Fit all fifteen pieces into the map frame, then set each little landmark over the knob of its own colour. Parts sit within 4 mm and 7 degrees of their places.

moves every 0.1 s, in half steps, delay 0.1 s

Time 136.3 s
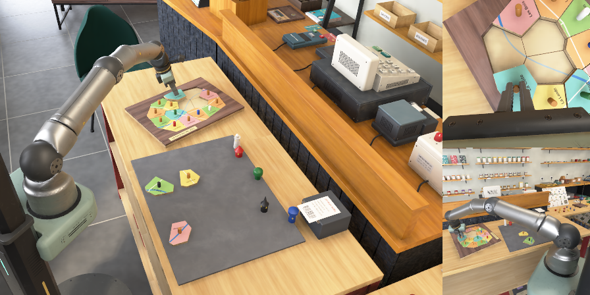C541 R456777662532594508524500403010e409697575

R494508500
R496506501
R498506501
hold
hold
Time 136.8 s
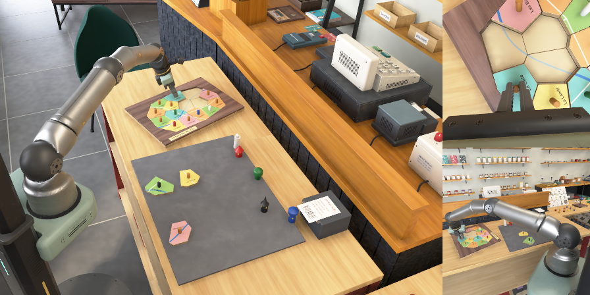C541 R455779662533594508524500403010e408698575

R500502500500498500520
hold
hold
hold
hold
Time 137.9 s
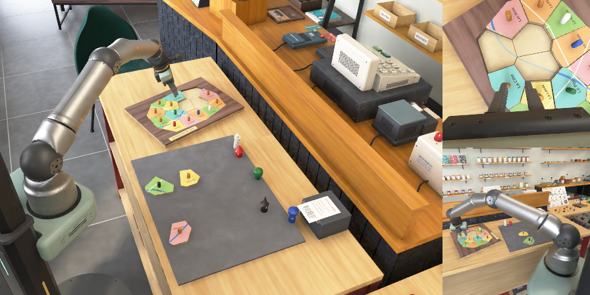C541 R455771655535593508522500402030e408687571

R513486392501514491500
R513496392499514492500
R510498391499514492500
R512500391499514492500
R512500391499514492500e468452466
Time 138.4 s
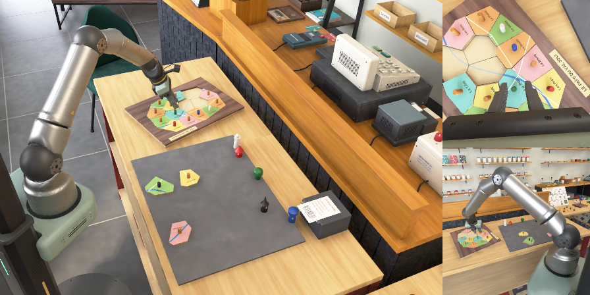C541 R459768625543590505509501400030e403662558

R512500391499514492500e467458469
R510500391499514492500e469462470
R512498391497514492500e470468474
R510498391497512492500
R510500391499512492500
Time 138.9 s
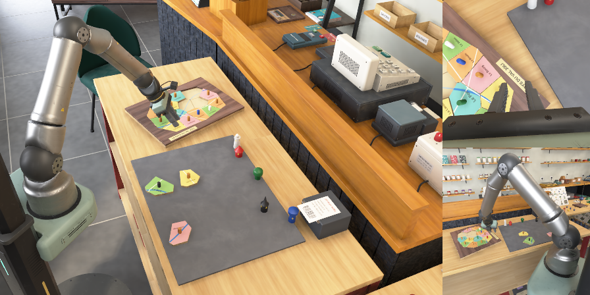C541 R462768594550586498496500400030e394651549

R512500391499514492500
R512500391497514492500
R512500391497514491500
R510498391497514491500
R510500391497514492500
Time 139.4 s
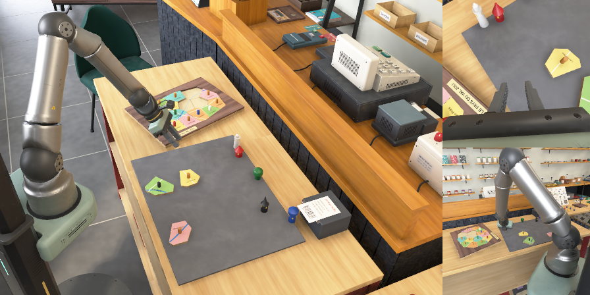C541 R465768564557582491484500401030e386646546

R511506393497514492500
R509510400497512492500
R507514426497508492500
R506516456498506494500
R504512480
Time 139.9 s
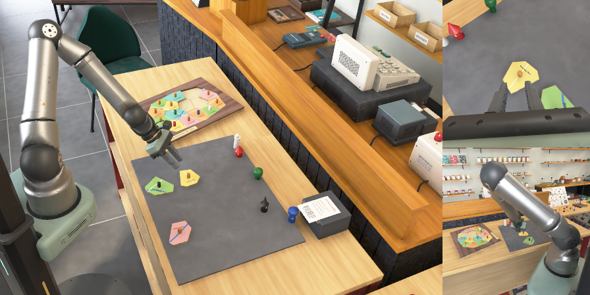C541 R467770539560578484474500403030e371658560

hold
hold
hold
R514508497
R529518492500498500500e521540531
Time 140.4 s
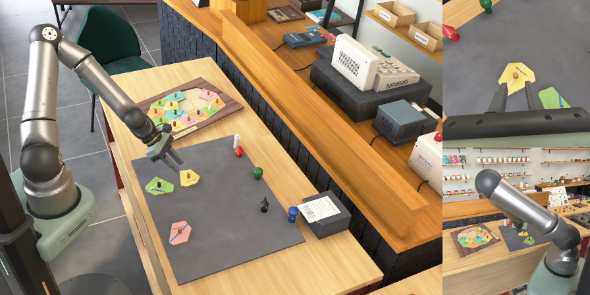C541 R468771537561578483473500404030e368664565

R537528490e526560540
R535534491500498500500e525568542
R523528494
R514518497
R506510498
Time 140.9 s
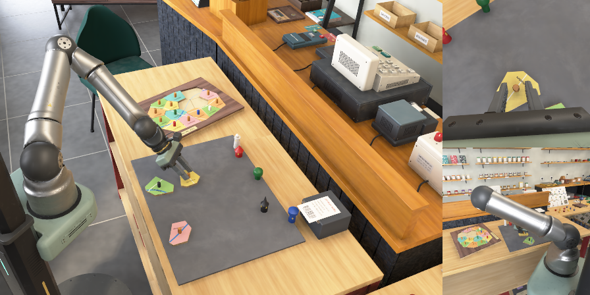C541 R476779535561578484474500403030e374678574

R502504499
hold
R498500501500500500470
hold
hold
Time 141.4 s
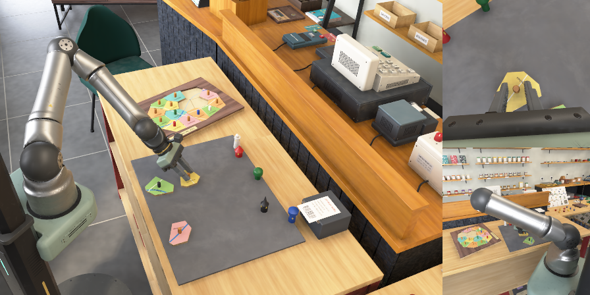C541 R476780535561578484474500403013e375680575

hold
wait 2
R502480512
R501462529500498500500
R502462556
R505470585500496500500
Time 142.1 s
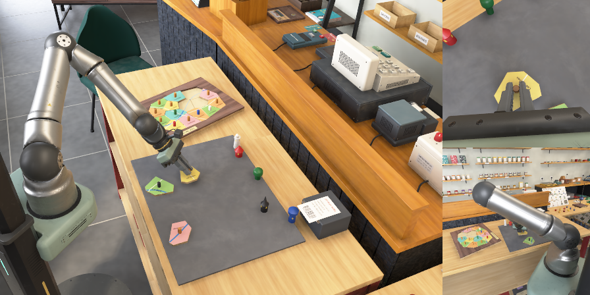C541 R476775538561578484475500403010e375672571

R507474603500494500500e578400400
R507480609500494500500e565446434
R504490613500494500500e544486473
R504496613500494500500e531506498
R504496613502494499500e525516511
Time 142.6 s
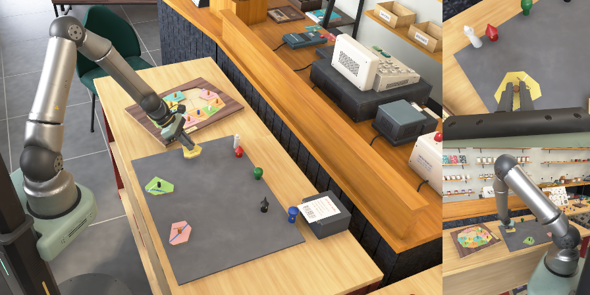C541 R478769565562577487479500402010e391652552

R506496612503494501500e521522518
R505496610501494502500e520528523
R505496610500494500500e521534525
R505496610500494500500
R504494613502494499500
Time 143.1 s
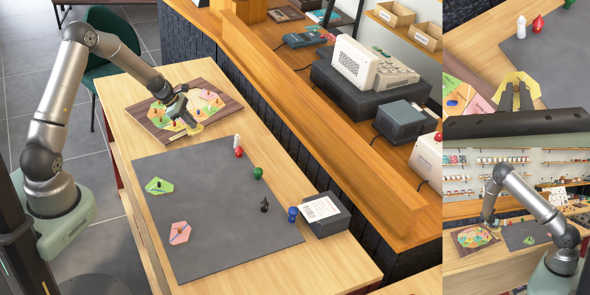C541 R479768596562578490484500401010e398659557

R506494612502494499500
R505496610500494500500
R505496610499494498500
R506496612501494497500
R505504610502494499500
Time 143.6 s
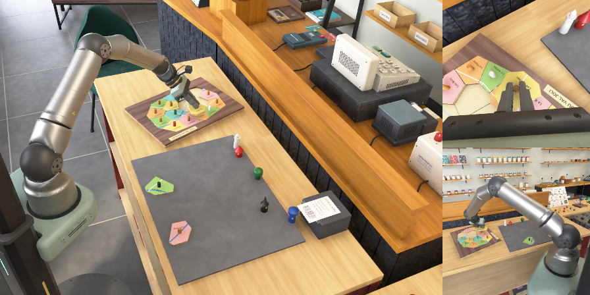C541 R481767627562578493489499401010e404674566

R507512603502494499500
R504518581
R503518554502496499500
R503512527
R501504508
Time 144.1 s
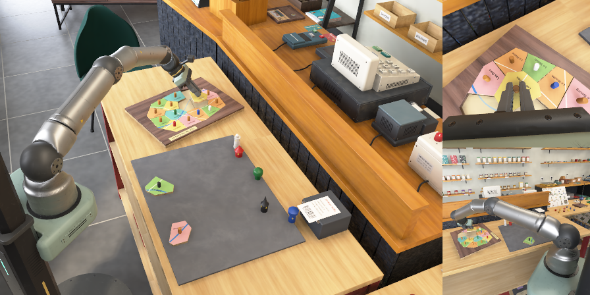C541 R482770651563578496493500400010e408698575

hold
hold
R500512500
R500524500
R500526500
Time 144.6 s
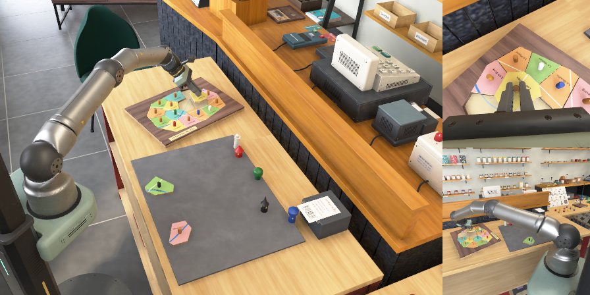C541 R482771653563578497494500400010e408700576

R500520500
R500516500
R500514500
R502510499
R504508499
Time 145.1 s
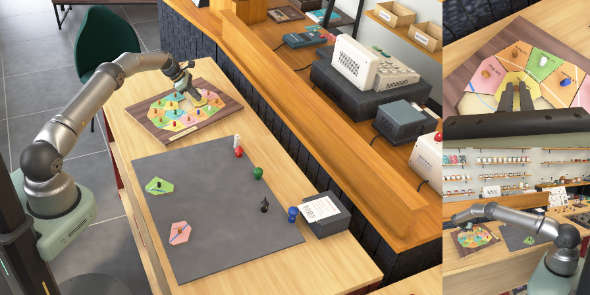C541 R482777652563578496494500400010e409704576

R504506499
R502504499
hold
hold
R500500500500500500520
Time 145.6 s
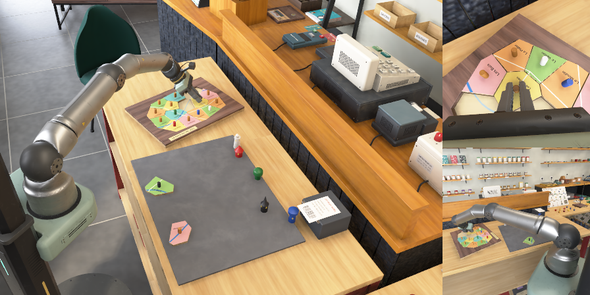C541 R482778652563578496494500400010e409705576

hold
hold
hold
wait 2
R499478496
R497456486499502498500
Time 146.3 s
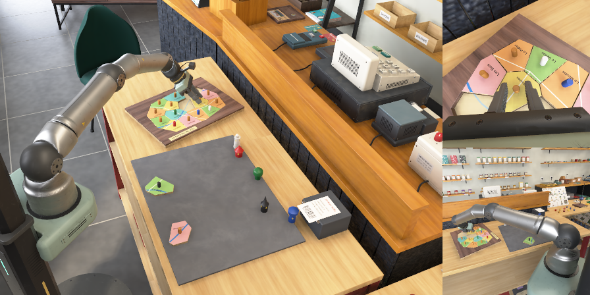C541 R482778652563578496494500400030e409705576

R487448454499508496500
R475458420499514496500
R469468401499518496500
R469484394498520494500
R468496392498520494500
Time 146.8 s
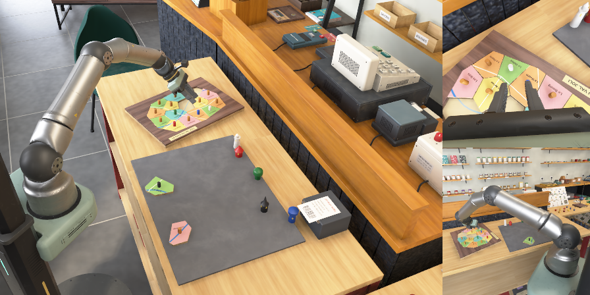C541 R477767634565575489483500401030e402682571

R466500391498520494500
R468500391498522494500
R467500393496522495500
R468500392496520495500
R467502393496520495500
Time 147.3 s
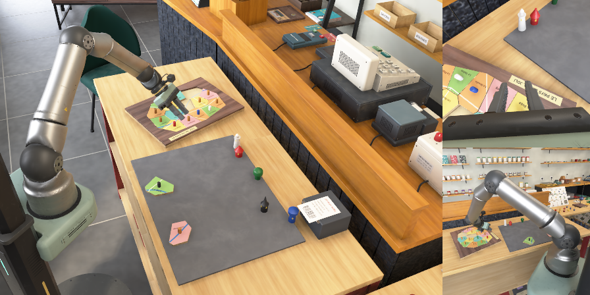C541 R468767604566572476465501406030e391665564

R466502391496522495500
R466500391496522495500
R466500391496520495500
R467500393496520495500
R467500393497520497500e475480483
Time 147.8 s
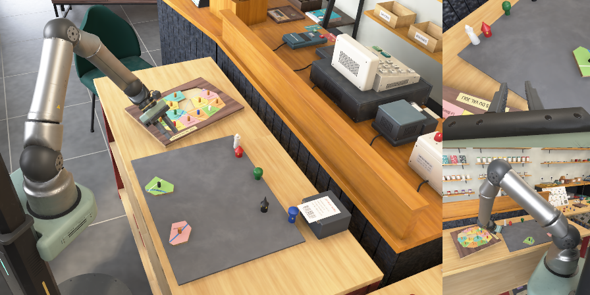C541 R458767574563568462448501415030e383656558

R467500393495520497500e478482484
R467500393494520496500
R467502393496520495500
R465506396496520495500
R470510403494520496500
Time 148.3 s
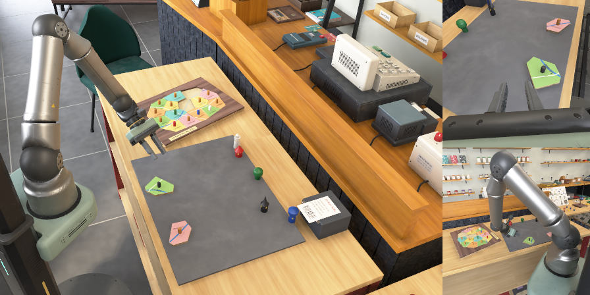C541 R449767544558564449433501426030e378650553

R477514430495514497500
R485518456497508499500
R493514479
R498504494
hold
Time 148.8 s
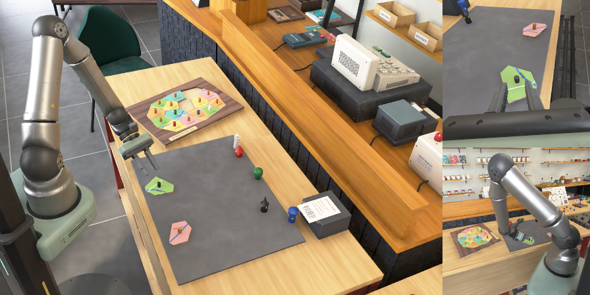C541 R445771530554561442427500432030e377652555

hold
R511508490
R520518479
R526528470
R526532470500498500500
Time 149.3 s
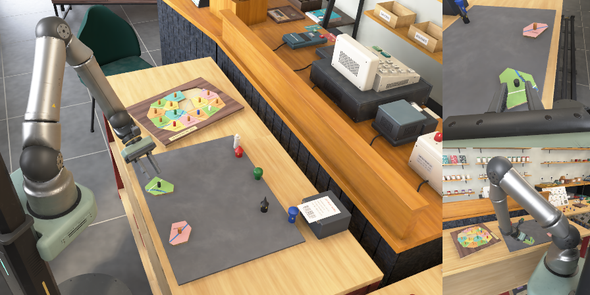C541 R448773527554561442427500432030e378654557

R520528479
R513520487
R504510494
hold
hold
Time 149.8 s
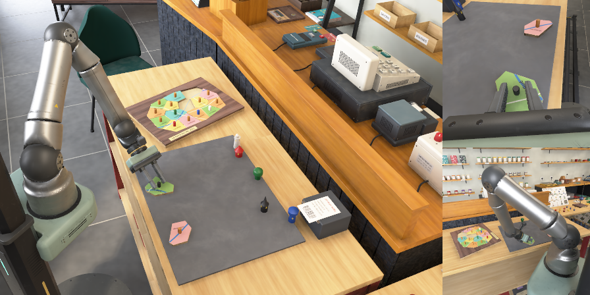C541 R451779523554561443427500432030e381661563

R500500500500500500470
hold
hold
hold
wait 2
R501480510500498500500
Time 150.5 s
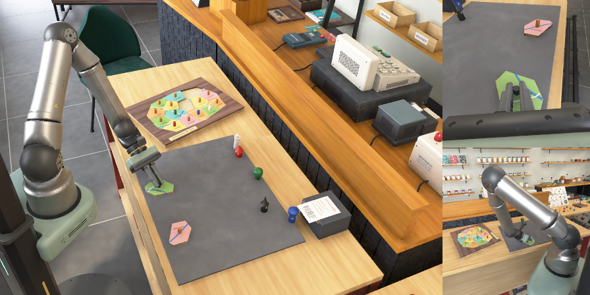C541 R451779522554561443427500432010e381661563

R504460524500496500500
R509454552500490500500
R514458582500484500500
R516470598500480500500
R518484604500478500500
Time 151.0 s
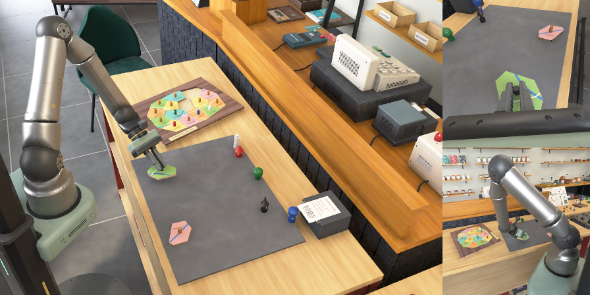C541 R454769537559562448434500425010e379653555

R519492608500480500500
R519496608500480500500
R519498608500478500500
R517498608499476498500
R517498608502478499500
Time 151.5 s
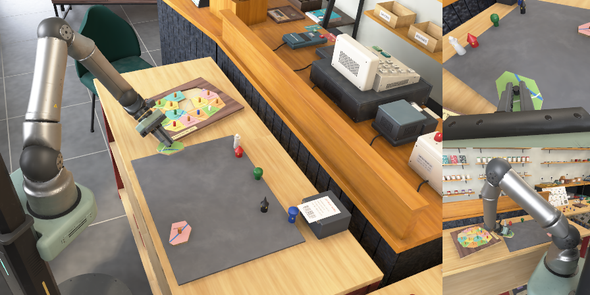C541 R459767566568562461450500413010e379655558

R518498610502478499500
R517498608500478500500e500528525
R517498608500478500500
R517498608502478499500
R517498608502478499500
